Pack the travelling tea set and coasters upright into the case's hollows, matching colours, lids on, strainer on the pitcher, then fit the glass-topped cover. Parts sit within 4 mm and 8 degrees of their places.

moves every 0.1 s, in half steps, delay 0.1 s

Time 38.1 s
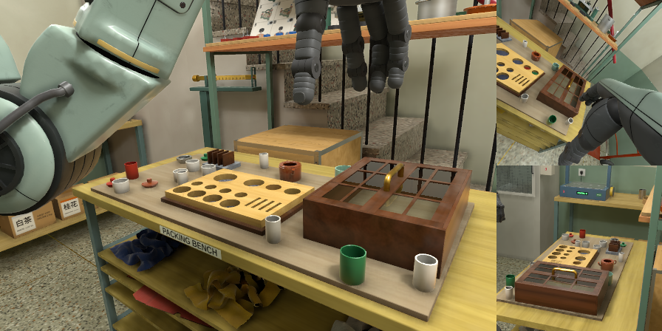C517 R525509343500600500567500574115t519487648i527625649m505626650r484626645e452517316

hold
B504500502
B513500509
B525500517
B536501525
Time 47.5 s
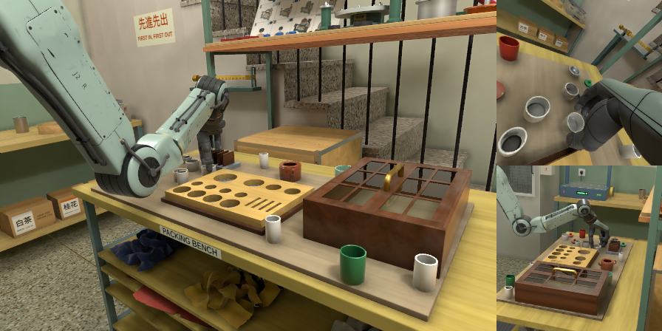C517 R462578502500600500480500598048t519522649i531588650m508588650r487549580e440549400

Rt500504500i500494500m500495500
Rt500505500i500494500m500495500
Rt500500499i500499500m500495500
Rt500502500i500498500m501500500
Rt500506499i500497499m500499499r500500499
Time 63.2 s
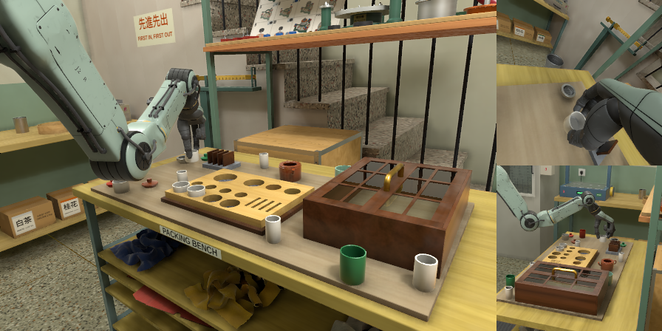C517 R447566518500600500503500600039t519525649i531583650m508584650r487548574e433544411

R517462442498514501500r500501497
R527482417498516501500r500501497
R533494402500518500500r500501497
R534502395497518499500
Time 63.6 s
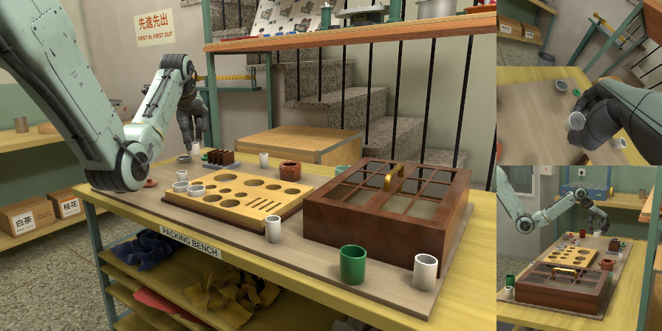C517 R452560501500600501516499599039t519525648i531583650m508584650r487549570e433550400

R533502393497518499500r500501498
R533502393498518501500
R534502395498520501500
R534502395497520499500r500502499
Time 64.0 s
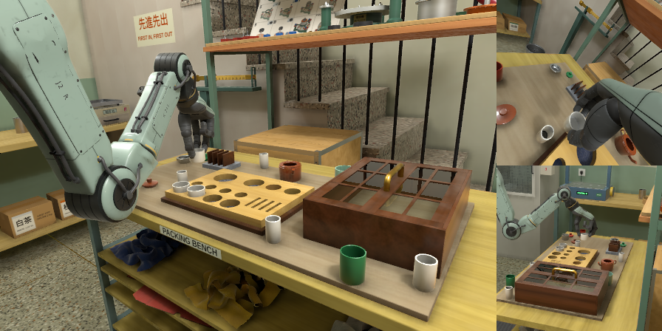C517 R460560478500600501530499595039t519525648i531583650m508584650r487550568e431556384

R533502393496518500500
R534502395497518499500
R534502395497520499500
R534504395497520499500
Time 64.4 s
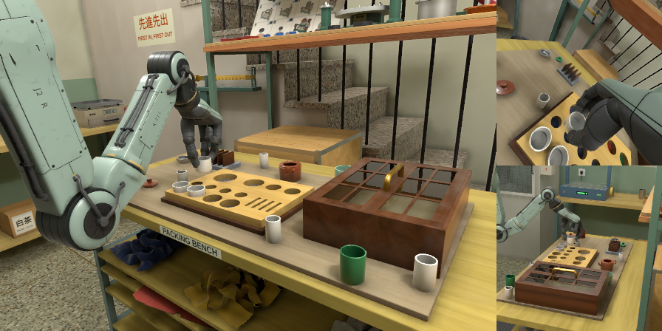C517 R467560455500600501543499590039t519525648i531583650m508584650r487552567e426559368

R531508401498518501500
R524518423498514501500
R517528449497510499500
R510536475497508499500
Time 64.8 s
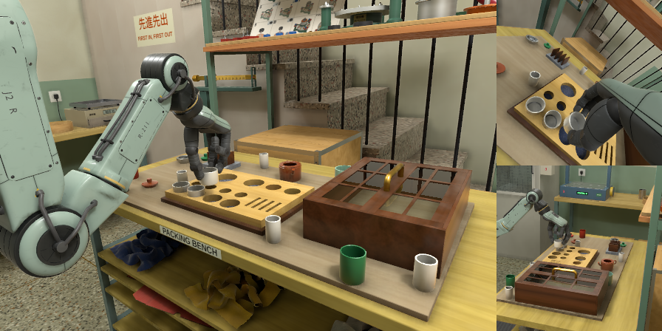C517 R472564438500600501553499585039t519525648i531583650m508584650r487552567e419560356

R503538492497506499500
R499526498
hold
hold
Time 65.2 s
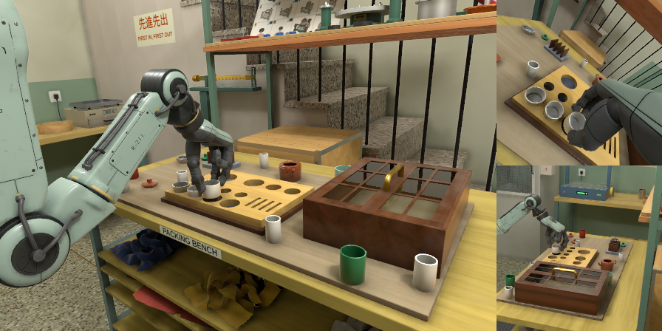C517 R473569436500600500555500583039t519525648i531583650m508584650r487552567e416560352

hold
R503502501
R504506503
R501512502
R500518500
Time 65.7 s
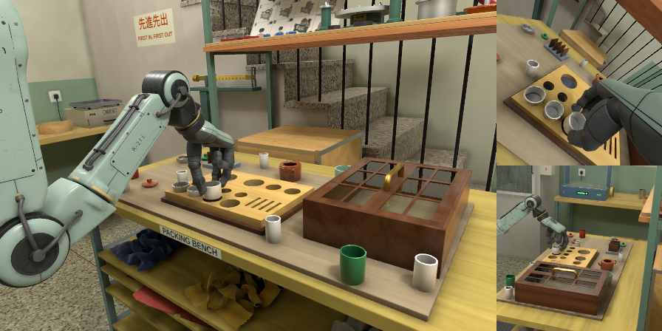C517 R473571437500600500555500583039t519525648i531583650m508584650r487552567e416560352

R500522500
R500524500
R500516500
hold
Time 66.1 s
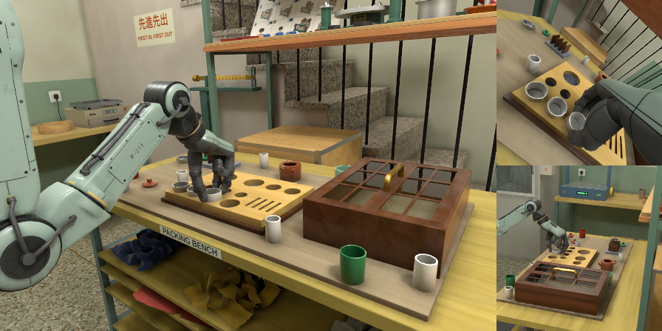C517 R473575437500600500555500583039t519525648i531583650m508584650r487552567e414560350

hold
R500498500t501508499i499496499m500497499
Rt500503500i500498500m500499500
R500498500t500499500i500501500m500501500
hold
R500498500t500499500i500501500m500501500
Ri500501500m500501500
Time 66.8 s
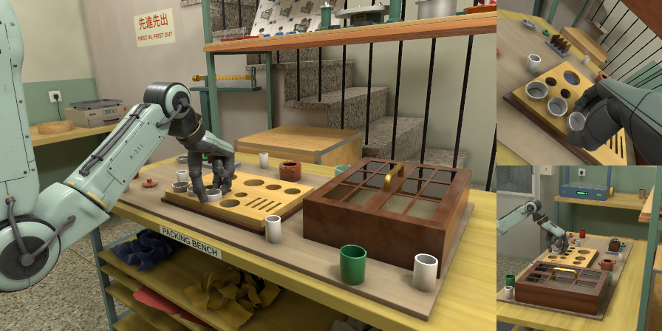C517 R473575437500600500555500583042t519524649i531584650m508585650r487552567e414560350

Rt500497500i500503500m500503500
R500496500t500494500i500508500m500508500r500498503
R500482500t500491500i500511500m500510500r500497507
R498466501i500510500m500509500r500497508
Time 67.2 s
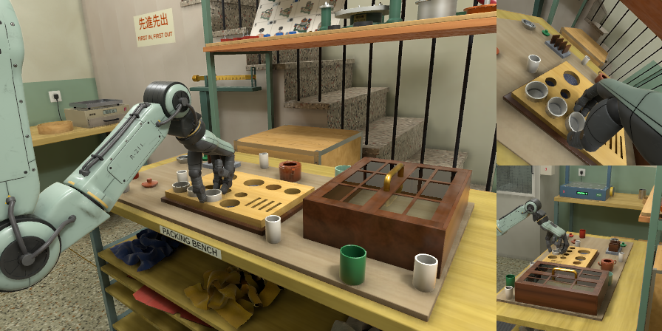C517 R473574437500600500555500583051t519520649i531589650m508590650r487551569e415560351

R486462507500494500500r500498508
R469468518500488500500t500499500r500499506
R446476530498482501500
R426484540498478501500
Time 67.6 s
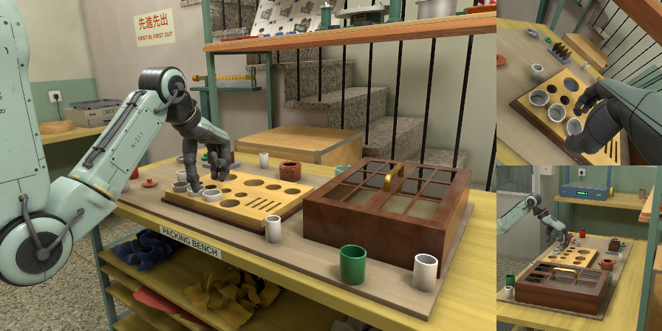C517 R468567440500600500550500587064t519514649i531597650m508597650r487548578e418560354

R418490546501474502500
R414496548501474502500
R412500547501474502500
R413500549501472502500
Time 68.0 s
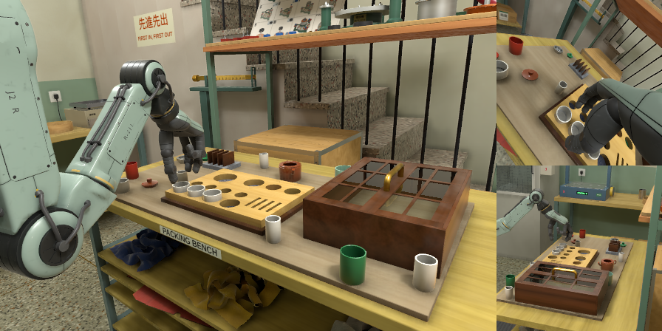C517 R450565450501600499533500595064t519514649i531597650m508597650r487548579e420560357

R413500549501472502500
R413502549501472502500
R413500549501472502500
R413502549501474502500
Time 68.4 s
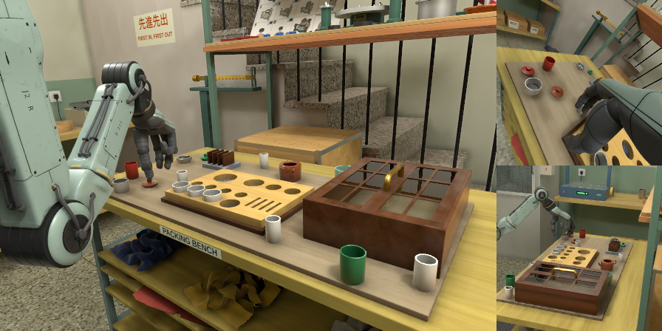C517 R430565460501600499512501599064t519514649i531597650m508597650r487548579e421560364

R413504549502474504500
R413506549502472504500
R417512544501474502500
R426518540501476502500
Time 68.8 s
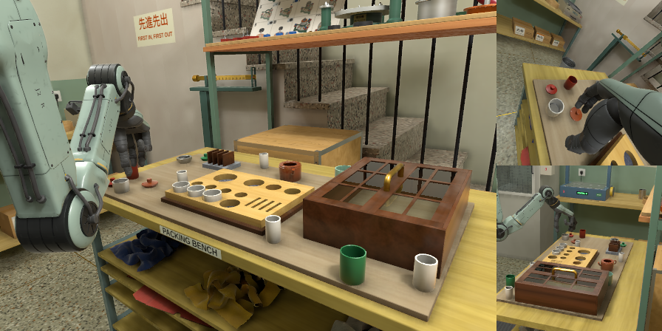C517 R411566471501600500491501600064t519514649i531597650m508597650r487548579e420559373

R449522528501482502500
R472524516501490502500
R490516507
hold
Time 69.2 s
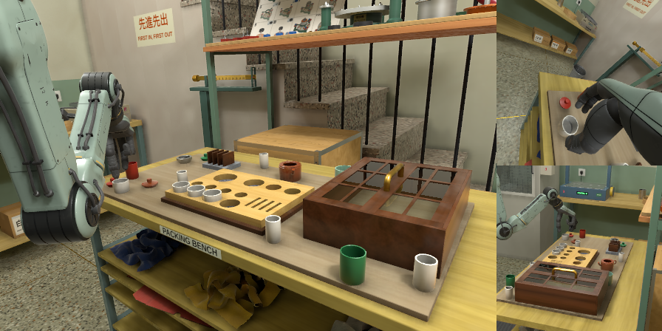C517 R401571476501600499480501598064t519514649i531597650m508597650r487548579e419559375

hold
hold
R500510500t500503500i500498500m500498500
R502520499t500506500i500495500m500495500
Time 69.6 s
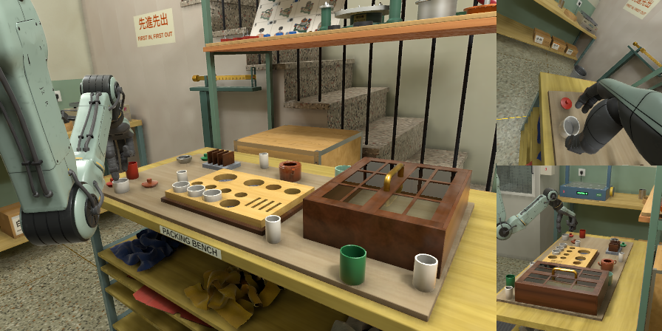C517 R401571476500600500480500598064t519514649i531597650m508597650r487548579e419559374

R504522498m500494500
R502522499t500505500i500495500m500494500
R500522500t500504500i500494500m500494500
R500520500t500504500m500494500
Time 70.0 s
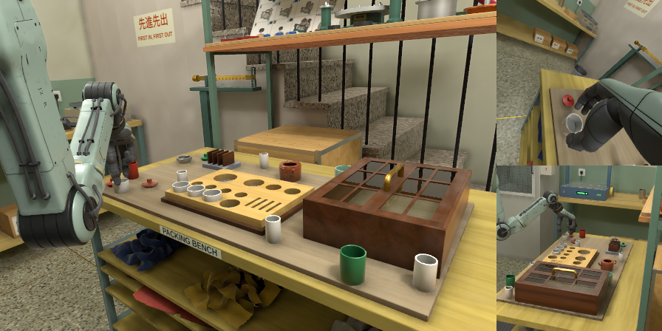C517 R401576476500600500480500598052t519521649i531592650m508591650r487548579e419559372

R500512500t500504500i500494500m500494500
R500504500t500504500i500494500m500494500
Rt500504500i500494500m500494500
Rt500499500i500494500m500499500
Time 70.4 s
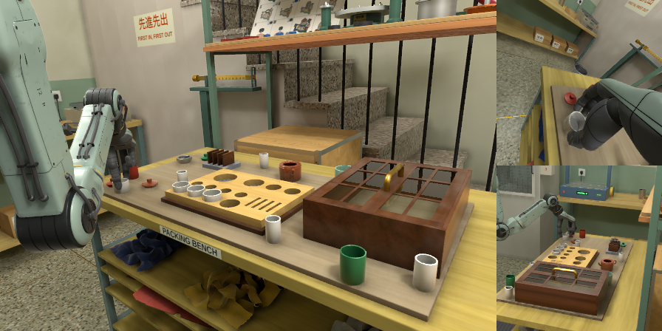C517 R401578476500600500480500598041t519524649i531584650m508584650r487548579e419559371

Rt500502499i500499499m500498499
Rt501507499i499498499m500497498r500500499
Rt501512498i499498499m500495498r500500496
R500496500t501509499m500497499
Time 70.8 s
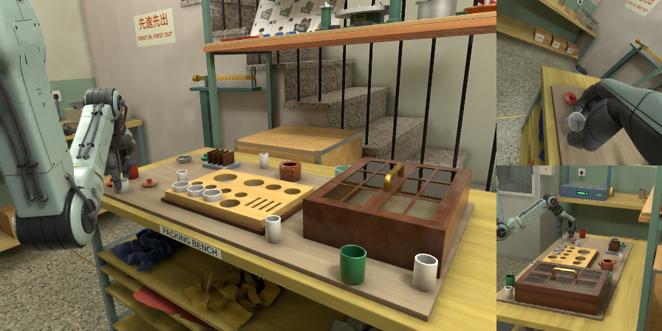C517 R401578476500600500480500598040t519524649i531583650m508583650r487548579e419559371

R500480500500502500500r500500496
R500458500500504500500i500496499m500496499r500500497
R504440498500510500500t500508499r500500497
R511430495500516500500r500501497
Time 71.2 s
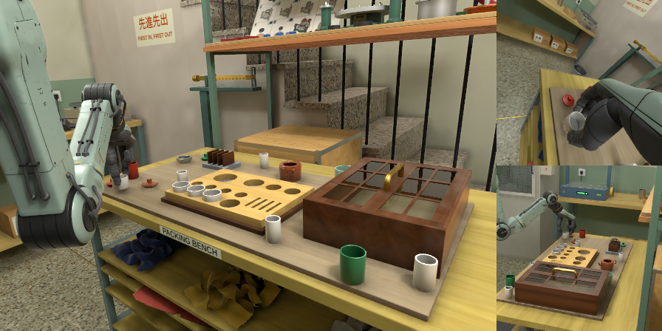C517 R401572476500600500483500598039t520525649i531583650m508583650r487548574e419559374

R528440484500516500500t500510498i499496499r500501497
R549458473500516500500t500511498i499495499m500495498r500501497
R570480457498520501500r500501497
R586492449497524499500
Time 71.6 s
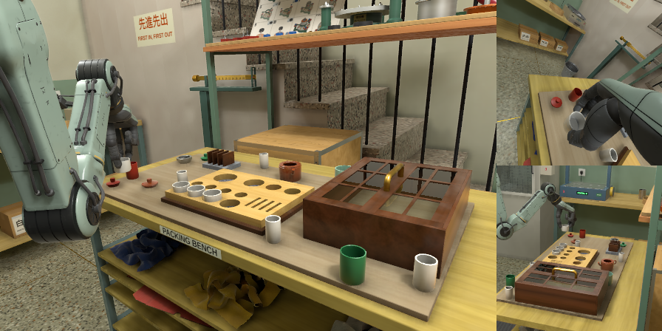C517 R410561471500600501496499600039t519525648i531583650m508583650r487549570e420559374

R592498447499524498500r500501498
R594500446499524498500
R594502446499524498500r500502499
R592502447499524498500
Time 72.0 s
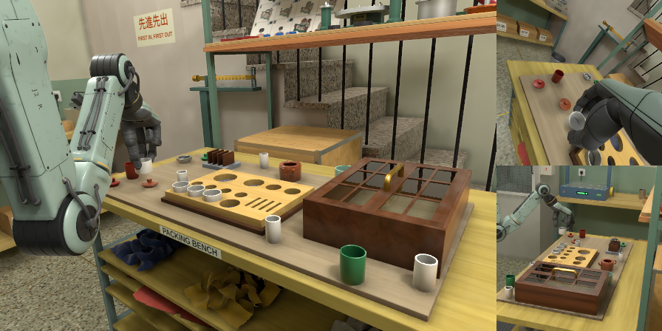C517 R430560459500600500515500599039t519525648i531583650m508583650r487551568e421560364

R594500446499524498500
R594500446499526498500
R594502446499526498500
R594500446499524498500
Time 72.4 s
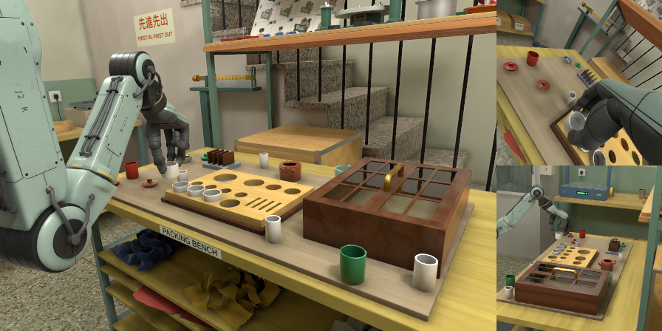C517 R450560447499600501533500594039t519525648i531583650m508583650r487552567e420560357

R594500446497524499500
R594502446497524499500
R592504447499524498500
R586506449498524496500
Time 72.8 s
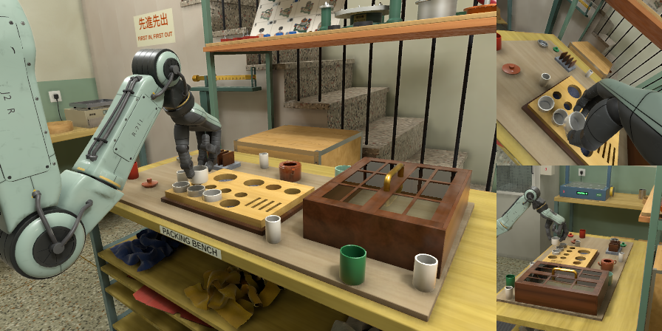C517 R471561435499600501550500587039t519525648i531583650m508583650r487552567e420560357

R566516462498518496500
R542528476499514498500
R521538489499510498500
R507538496499506498500
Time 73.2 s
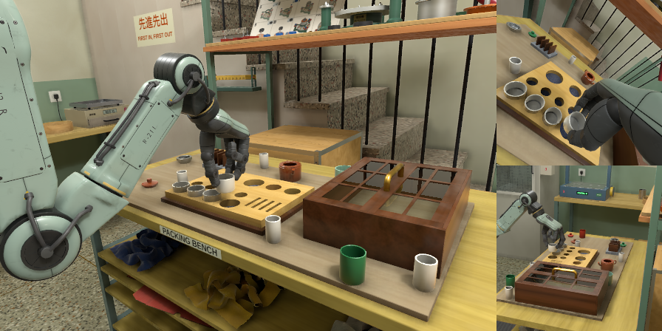C517 R484565428499600501561500580039t519525648i531583650m508583650r487552567e418560355

R500524500499504498500
hold
hold
hold
